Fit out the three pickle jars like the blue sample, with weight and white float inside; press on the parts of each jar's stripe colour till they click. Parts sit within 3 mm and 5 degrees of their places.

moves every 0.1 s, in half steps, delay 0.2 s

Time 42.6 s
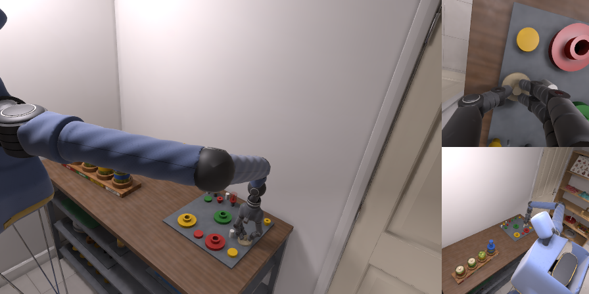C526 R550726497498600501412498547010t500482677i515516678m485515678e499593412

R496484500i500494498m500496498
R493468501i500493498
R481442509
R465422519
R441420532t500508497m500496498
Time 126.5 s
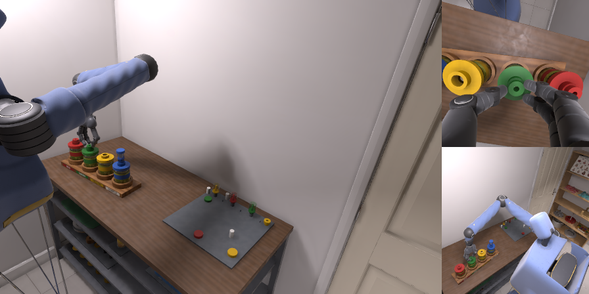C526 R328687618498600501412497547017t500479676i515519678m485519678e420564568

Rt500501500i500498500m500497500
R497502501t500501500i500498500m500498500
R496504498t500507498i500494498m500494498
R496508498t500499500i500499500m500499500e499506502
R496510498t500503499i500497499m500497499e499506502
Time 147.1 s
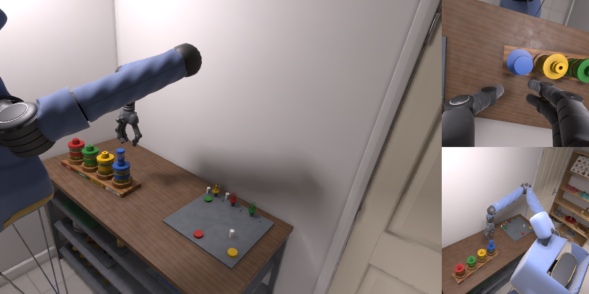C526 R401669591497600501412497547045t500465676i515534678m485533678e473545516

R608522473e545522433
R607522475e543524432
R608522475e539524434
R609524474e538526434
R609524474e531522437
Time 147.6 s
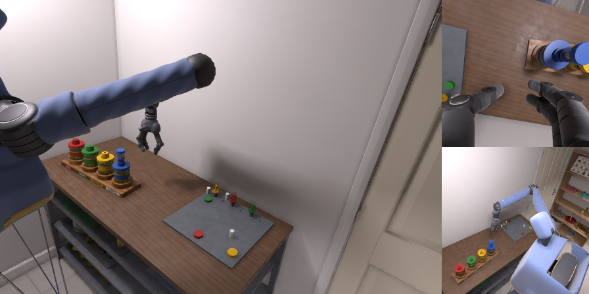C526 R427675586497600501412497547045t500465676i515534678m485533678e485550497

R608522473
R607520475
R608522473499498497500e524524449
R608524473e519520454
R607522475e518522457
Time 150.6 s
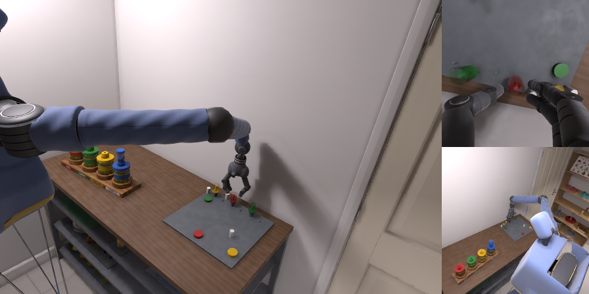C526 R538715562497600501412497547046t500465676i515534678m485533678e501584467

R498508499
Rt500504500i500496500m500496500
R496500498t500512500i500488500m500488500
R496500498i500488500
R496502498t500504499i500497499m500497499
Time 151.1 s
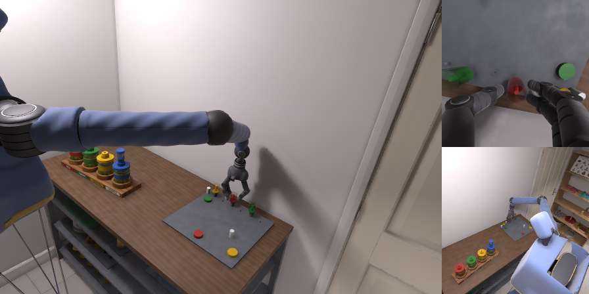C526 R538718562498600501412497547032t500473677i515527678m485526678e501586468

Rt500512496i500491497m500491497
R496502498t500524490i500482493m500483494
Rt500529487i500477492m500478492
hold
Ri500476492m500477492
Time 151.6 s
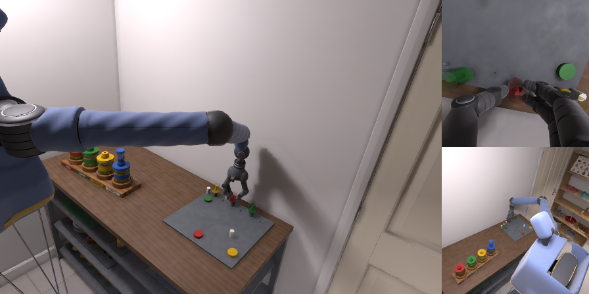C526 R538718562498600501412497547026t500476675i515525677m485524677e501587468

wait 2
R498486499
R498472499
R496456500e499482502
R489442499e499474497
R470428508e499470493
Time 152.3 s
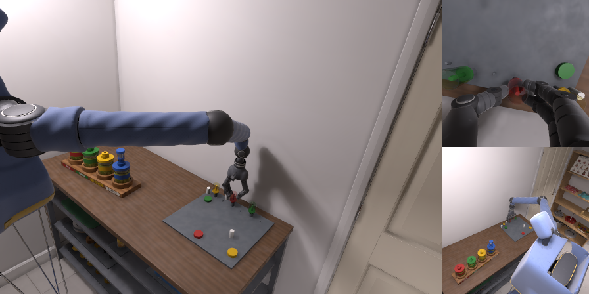C526 R538715562497600501412497547026t500476675i515524678m485524677e501585467

R444424516e498472495
R419432526e497476501
R404448530e497482507
R394466533e496490518
R391474535e495492524
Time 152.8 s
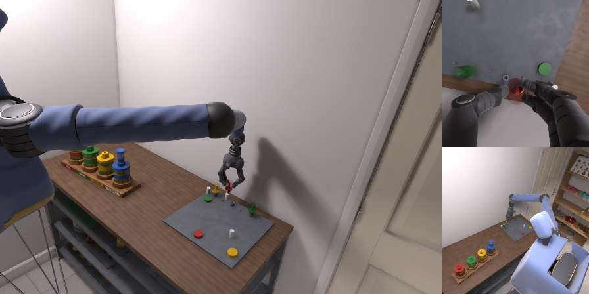C526 R523698566498600501412498547026t500476675i515524678m485524677e500577464

R389480534e495492524
R389480534e494494532
R390482533e493494534
R390482533e492494536
R389482534e491500544
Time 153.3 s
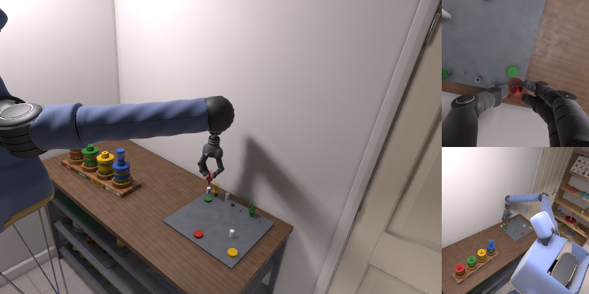C526 R498693574498600501412498547025t500476675i515524678m485524677e499573470

R389482534e490498546
R389482534e487498551
R390482533e485492551
R390482533e484494554
R390482533e482496558
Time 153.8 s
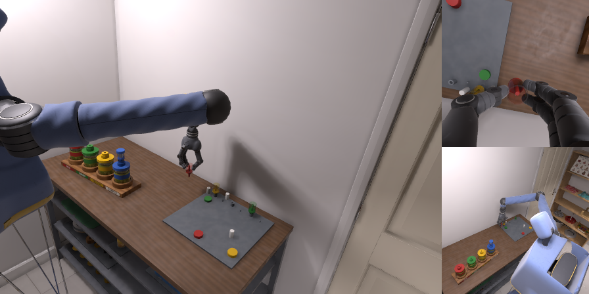C526 R467689583498600501412498547025t500476675i515524678m485524677e495571483

R389482534502500501500e476480562
R389484534e466462568
R390482533e463466569
R390480533499500502500e466486568
R392480533e466496568
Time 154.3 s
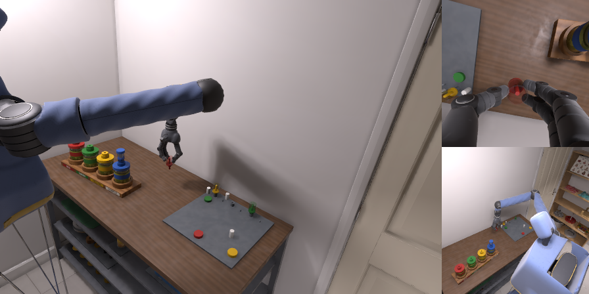C526 R442686591499600502412498547025t500476675i515524678m485524677e488564500

R392484533e463498569
R390484533e458496571
R389482534e456496570
R389482534e451496572
R390482533e447496572
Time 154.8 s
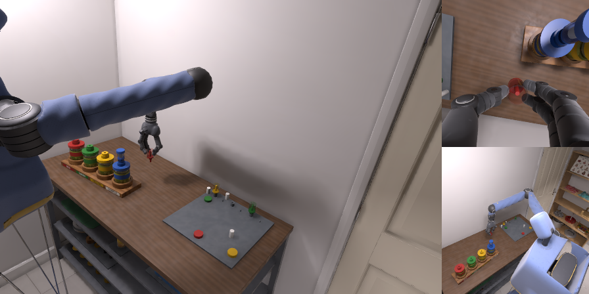C526 R414682600498600501412498547025t500476675i515524678m485524677e476561519

R390482533e438478571
R390482533e428460570
R390482533e427468567
R390482533e430486565
R390482533e434498562
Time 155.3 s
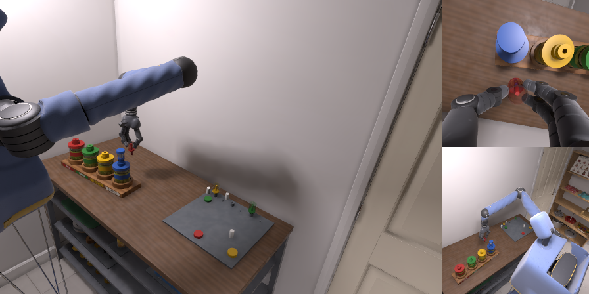C526 R383678609498600501412498547025t500476675i515524678m485524677e458554539

R392484533e430498560
R390484533
R390484533
R390482533
R390482533e419500551
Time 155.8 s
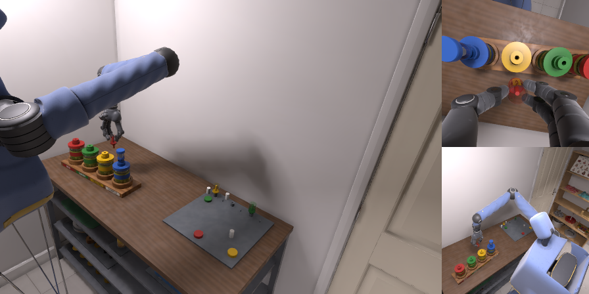C526 R357674617498600501412498547025t500476675i515524678m485524677e438553555

R390482533e414496548
R389482534t500527488i500476490m500477491e413500545
R390484533e410500542
R390484533502500501500
R390484533
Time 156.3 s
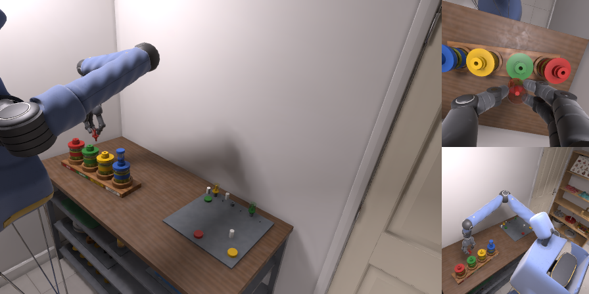C526 R329670626498600501412498547025t500476675i515524678m485524677e414552567

R393490532
R410504527
R432518519e437518521
R463522509
R488518503
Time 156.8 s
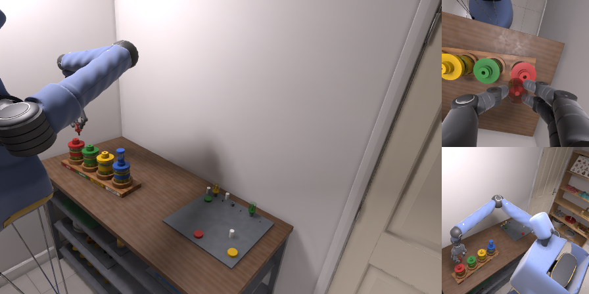C526 R302670634498600501412498547025t500476675i515524678m485524677e392555575

R501512498
R502506496
hold
hold
hold
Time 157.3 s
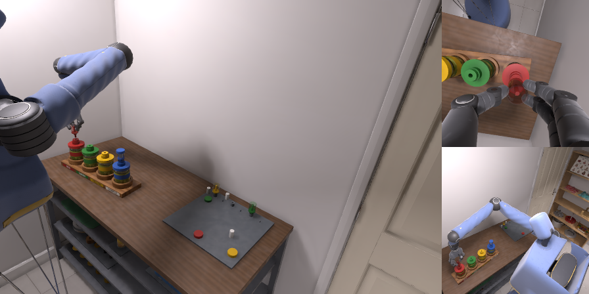C526 R300674635497600501412497547025t500476675i515524678m485524677e390557576

R498504499503500504500
R498510499504500506500
R501518498502500505500
R501522498
R499524497
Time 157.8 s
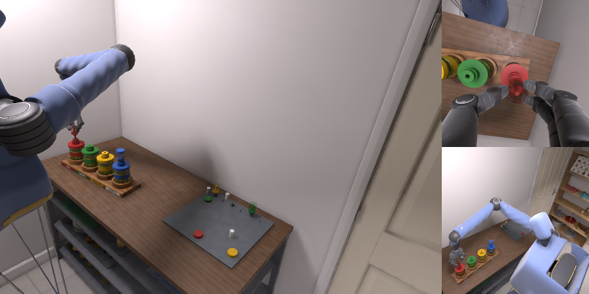C526 R300677635494600503412494547025t500476675i515524678m485524677e393559576

R496522498
R496518498
R497516496
R499514497
R499522497
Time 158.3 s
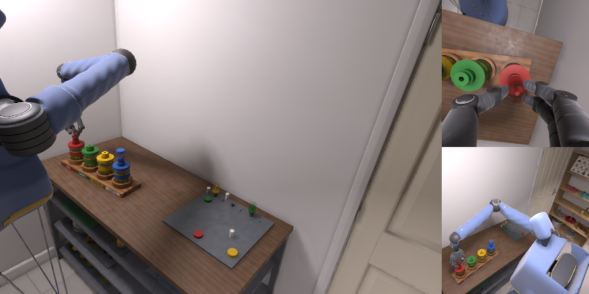C526 R300681635494600503412494547025t500476675i515524677m485524677e393563577

R498528499
R498532499i500477492m500478492
R498532499
Re496512503
hold
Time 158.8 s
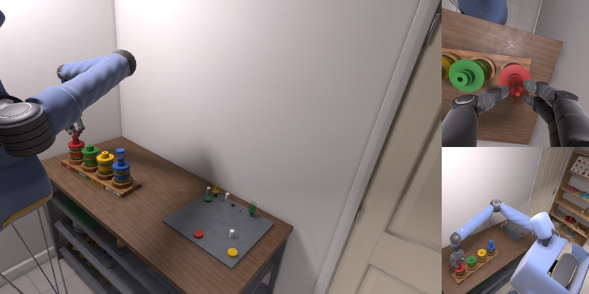C526 R300682635494600503412493547025t500477674i515525677m485524677e393564577

hold
R499516497t500520492i500482495m500483495
R499502497t500507498i500494499m500494499
R498500499t500499500i500501500m500501500
Rt500499500i500502500m500502500
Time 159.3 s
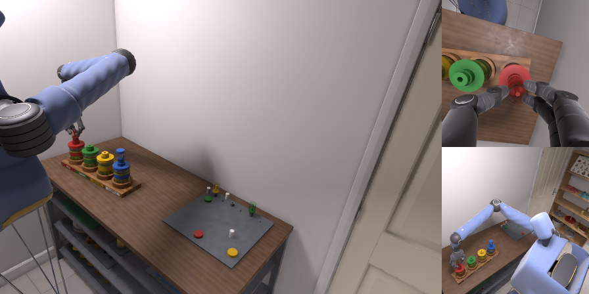C526 R300682635494600503412493547027t500475675i515525677m485525677e393563577

R499500497t500498500i500503500m500503500
R499496497t500497500i500504500m500504500
R499484497t500497500
R499470497
R502444496t500497501i500502501m500502501
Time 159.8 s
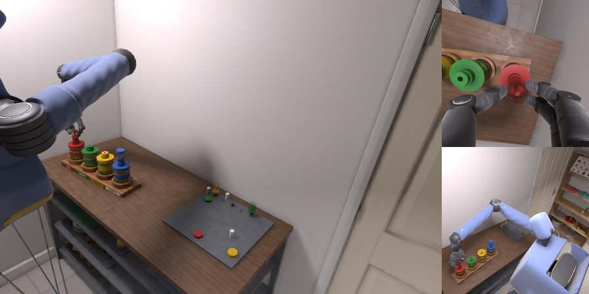C526 R300681635494600503412494547035t500472675i515530677m485529677e393562577

R510422493t500495502i500503501m500503501
R534422485t500495501
R562438476m500502500e560458471
R588464468t500498500e580470465
R604484462m500501500e596484461
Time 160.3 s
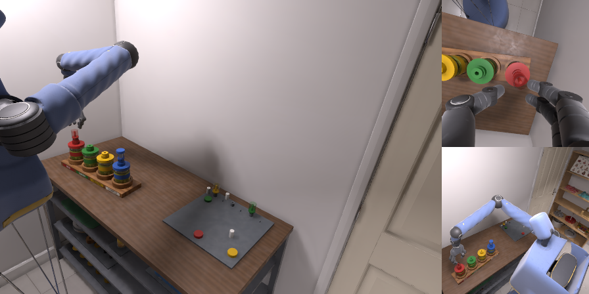C526 R307665633494600503412494547044t500466676i515533678m485532678e401552572

R607502459e600502460
R607510459498500499500e596504459
R605516459e591506456
R603514460
R603514460
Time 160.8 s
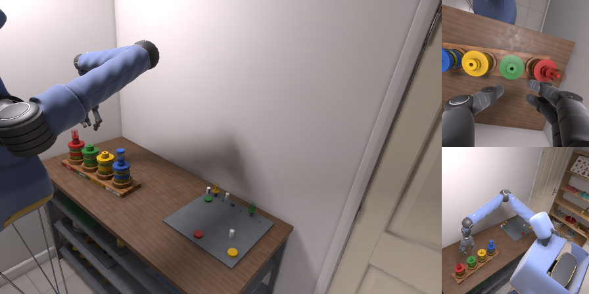C526 R338665622494600503412493547045t500466676i515533678m485533678e426550561

R604516460e582508448
R604516460
R604514460499500497500
R604514460
R603514460e572508436
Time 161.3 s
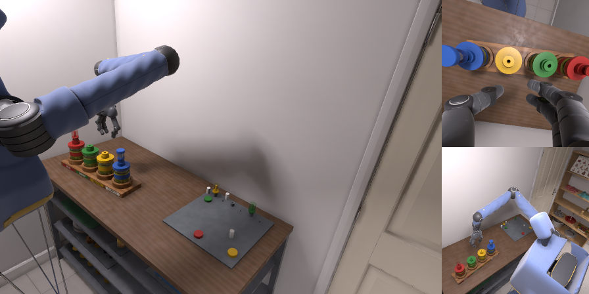C526 R366670612495600503412494547045t500466676i515533678m485533678e449552546

R604516460e569506433
R603516460e565508431
R604514462498500499500
R604514462
R604514460499500497500e559514426
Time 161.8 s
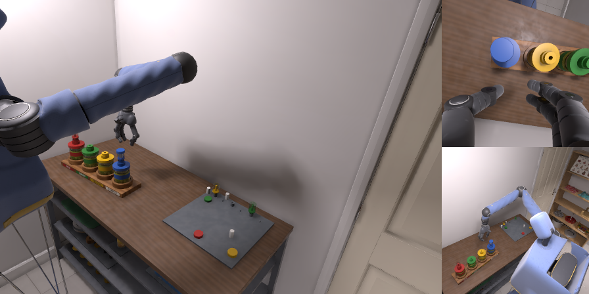C526 R394674602495600502412494547045t500466676i515533678m485533678e468554527

R603514460e552510427
R602512461e551512424
R604514460e545514426
R604514460e544514424
R604514460499500497500e541518426
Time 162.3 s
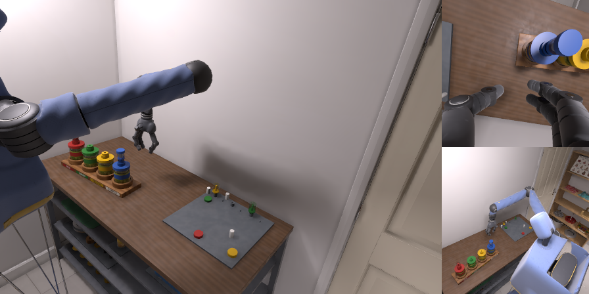C526 R419678593495600502412495547045t500466676i515533678m485533678e482556507

R604514460e536516428
R604516460e533518429
R602514461e530518430
R604514460e526516435
R603512460499500497500e522514438
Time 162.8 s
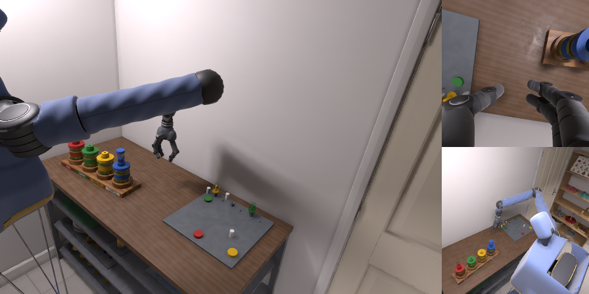C526 R447683583496600502412495547045t500466676i515533678m485533678e492560488

R604512460e520518443
R604512462e518518442
R604514460e516518448
R604514460e513518453
R603514460499500497500e511516457
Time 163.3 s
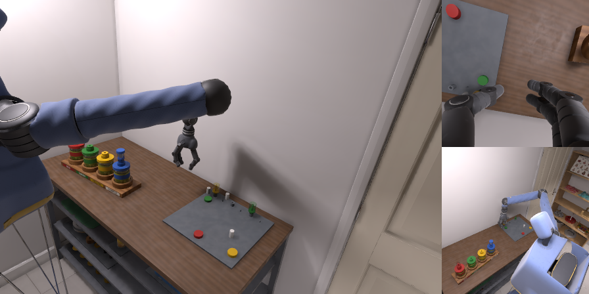C526 R476687574496600502412496547045t500466676i515533678m485533678e497564471

R603514460e510516460
R603512460e508516464
R605512459e507518470
R604514460e506516472
R604514460e505514480
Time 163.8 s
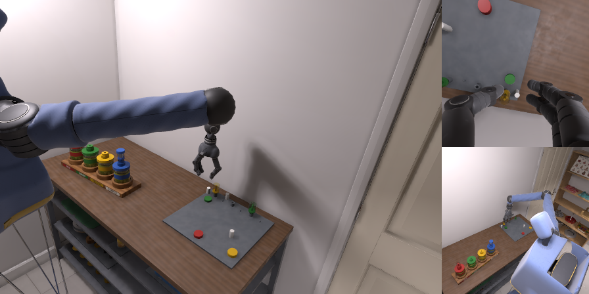C526 R504691563496600501412496547045t500466676i515533678m485533678e499567460

R602514461500500496500e507528481
R604512462e508540488
R605512459
R603512460
R604512462
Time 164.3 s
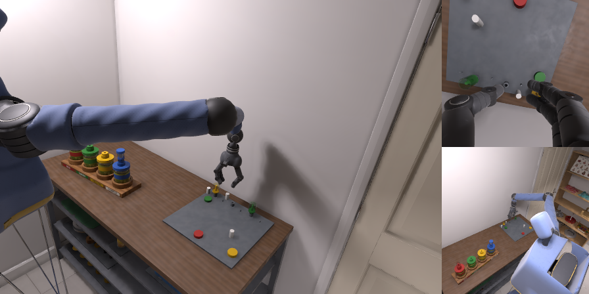C526 R535696552497600501412497547045t500466676i515533678m485533678e501573454

R602516461499500497500e500516524
R599520462e501528527
R581528469e502542529
R555538477e502544525
R527534488
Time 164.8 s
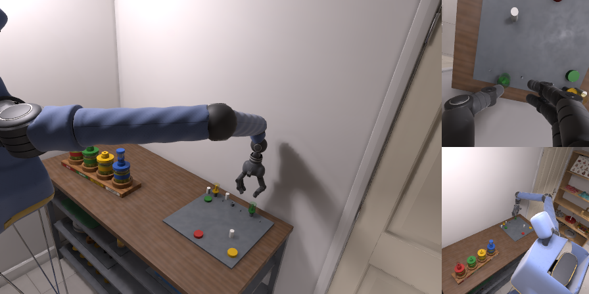C526 R558702544497600501412497547045t500465676i515533678m485533678e501579457

R506522496
R496510500
R494504499
R496500498
hold
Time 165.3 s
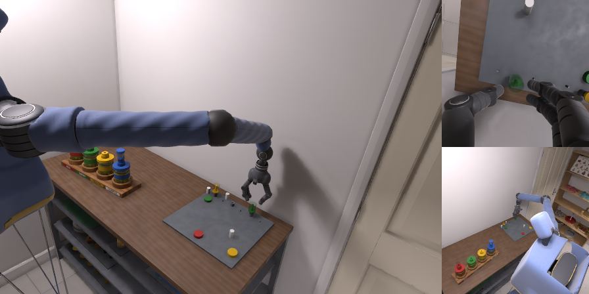C526 R562708543498600501412498547045t500466676i515533678m485533678e502583459

hold
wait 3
R496494498
hold
hold
hold
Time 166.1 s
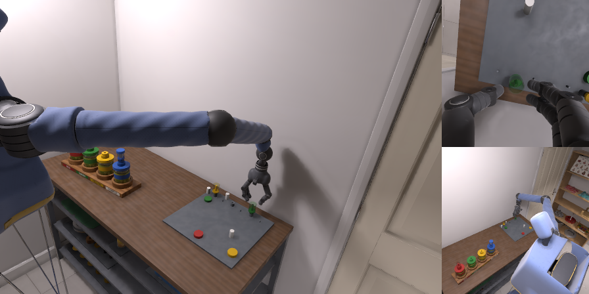C526 R562708543498600501412498547045t500466676i515533678m485533678e502583459

R496504500
R496514500
R496528500
R496536498
R496530498
R496518498
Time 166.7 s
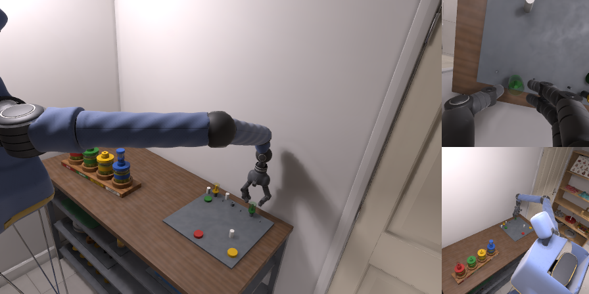C526 R562713543498600501412498547045t500466676i515533678m485533678e502586460

R496506500e500528509
Rt500503500i500495500m500496500
R497500496t500511500i500488500m500488500
R498500499t500511500
R498502499t500504500i500494500m500495500
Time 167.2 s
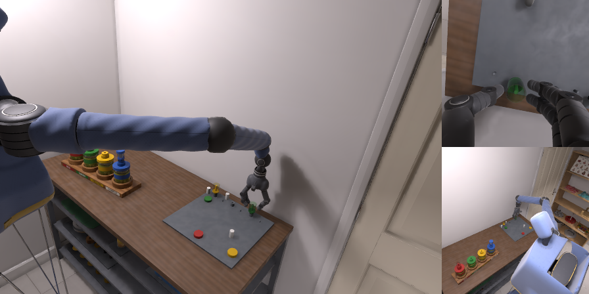C526 R562717543498600501412498547041t500467676i515531678m485531678e502589460

Rt500504499i500496499m500497499
R496502498t500516494i500487495m500488496
Rt500527489i500479492m500480493
Rt500530487i500477491m500477491
Ri500476491m500477491
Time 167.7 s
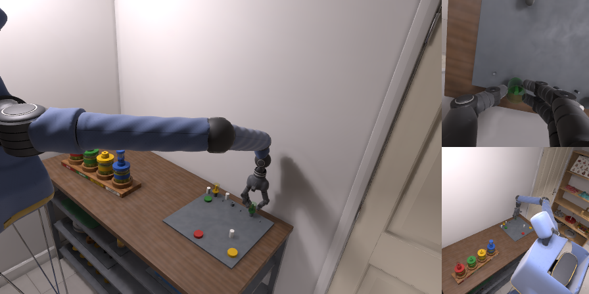C526 R562718543498600501412498547026t500475676i515523678m485524678e502590460

hold
hold
R496486498
R496472498
R493454501
R485440504
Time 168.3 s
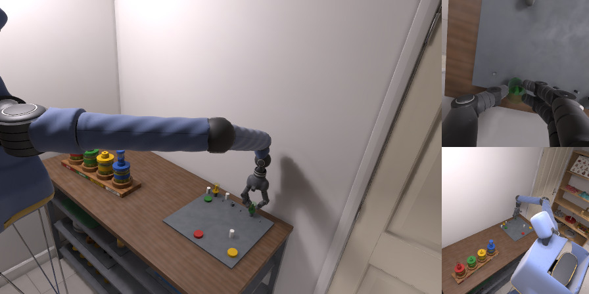C526 R562716543498600501412498547026t500475676i515523678m485523678e502589459

R459432512
R428436522499502502500
R404448530
R394460534e499484493
R389470534e499488497
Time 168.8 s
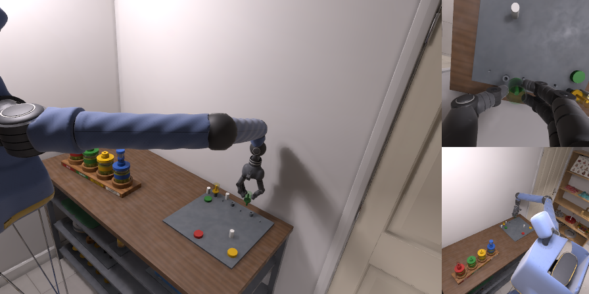C526 R549701547498600501412498548026t500475676i515523678m485523678e502583453

R388472536e499492502
R388474536e499492513
R386476535e499492513
R386474535e499496517
R388474536e498494523
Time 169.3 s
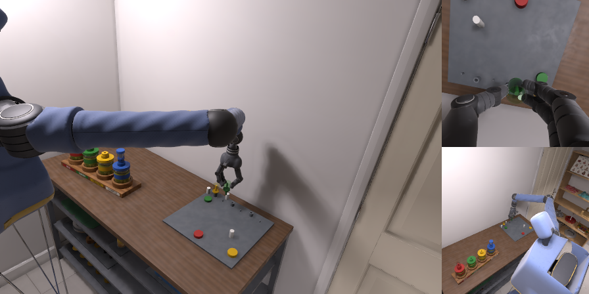C526 R518694557499600501412498548025t500475676i515523678m485523678e502579452

R386474537e495476535
R388474536e492466540
R388472536501500503500e492472540
R386474535e493482539
R388474536
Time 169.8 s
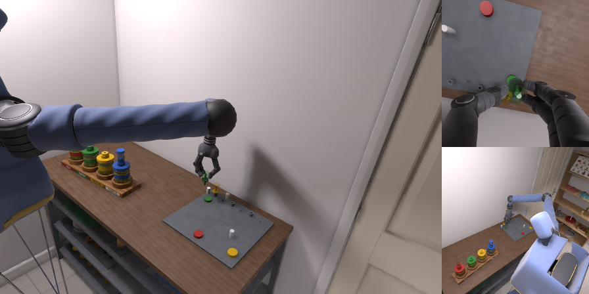C526 R492689565498600501412498548025t500475676i515523678m485523678e500572460

R388474536e490484550
R388474536e482464562
R388472536e479460563
R388472536e479472563
R389474534e479482563
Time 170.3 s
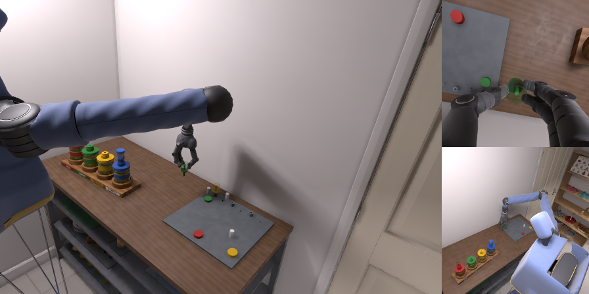C526 R461682576498600501412498548025t500475676i515523678m485523678e496564475

R389474534e479486565
R389474534e475488568
R387474534e472488571
R386474535e469488572
R388474536e458466575
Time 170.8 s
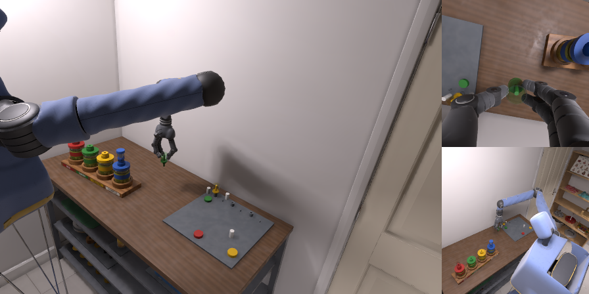C526 R435677584498600501412498548025t500475676i515523678m485523678e489559493

R388476536e448450578
R388474536e447458577
R387476534e454480571
R389480534e454492571
R389482534e448494575
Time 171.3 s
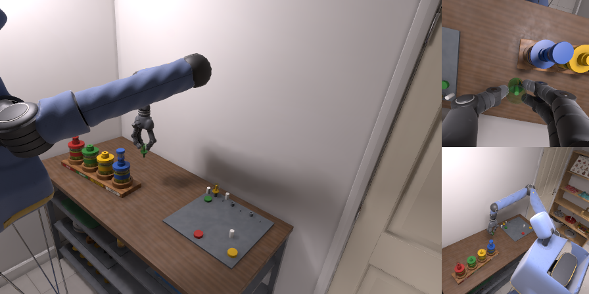C526 R407671593498600501412498548025t500475676i515523678m485523678e476549514

R389484534e443494575
R386484535e439496573
R386488535e438502572
R386488535e434502571
R386492535e430500569
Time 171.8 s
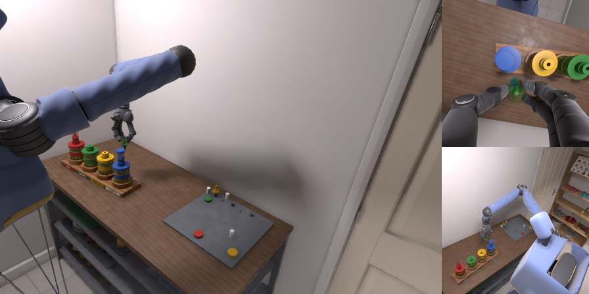C526 R378667602498600501412498548025t500475676i515523678m485523678e459547535

R386492535e424502568
R386494535502500501500e423506566
R386496535e420508562
R386498535e417510561
R389502534e416512558
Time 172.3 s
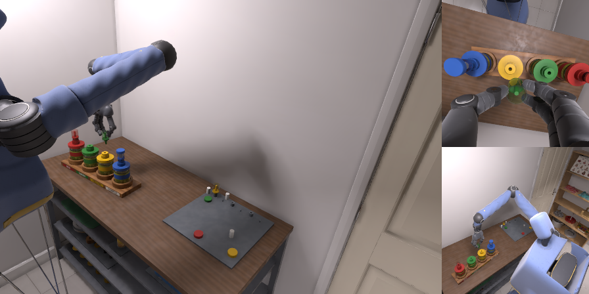C526 R346666612497600501412497548025t500475676i515523678m485523678e437547553

R405514529e429518549
R426526521
R459528512
R484520506
R496514498
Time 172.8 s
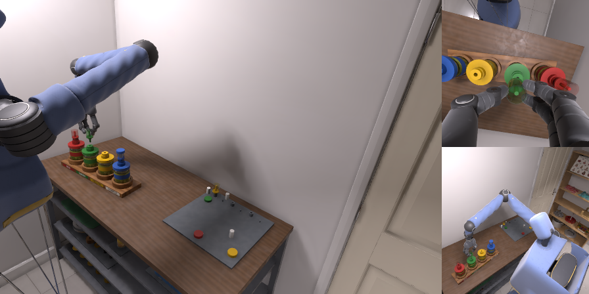C526 R328671618498600501412497548025t500475676i515523678m485523678e419551565

hold
R499500497
hold
hold
hold
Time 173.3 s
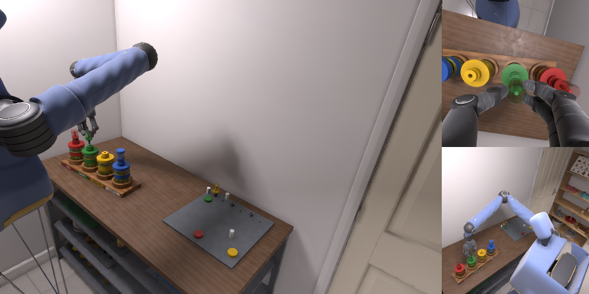C526 R328673618497600502412497548025t500475676i515523678m485523678e419552565

R498500499
hold
R498500499
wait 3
R496502498
R496508498
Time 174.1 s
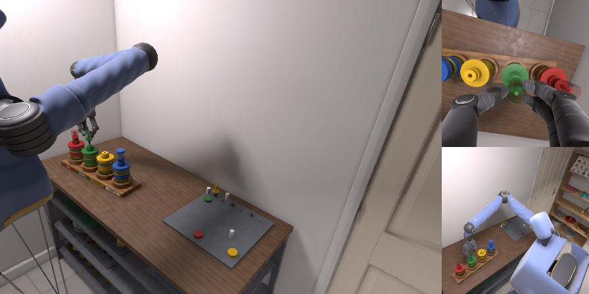C526 R328673618497600502412497548025t500475676i515523678m485523678e420553565

R496518498
R496524498
R496524498
R496522498
R497518501
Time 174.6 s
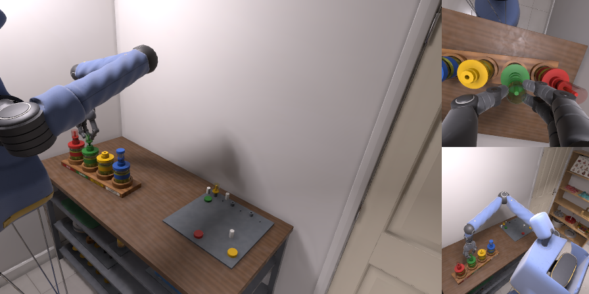C526 R328679618497600501412497548025t500475676i515523678m485523678e419556566

R497516501
R496514498e498508504
R496522498
R498528499
R498532499
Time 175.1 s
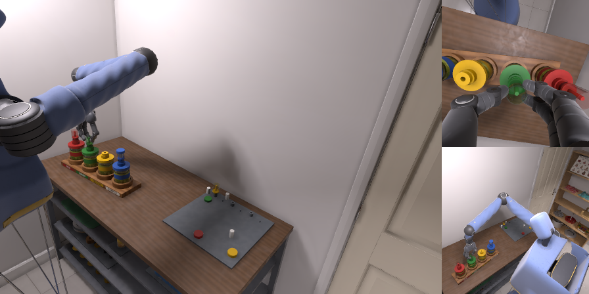C526 R328681618497600502412496548025t500476675i515523678m485523677e419557567

R498532499
hold
hold
R496516498t500515495i500488497m500489497
R496504498t500501500i500500501m500500501
R496500498t500499500i500501500m500501500
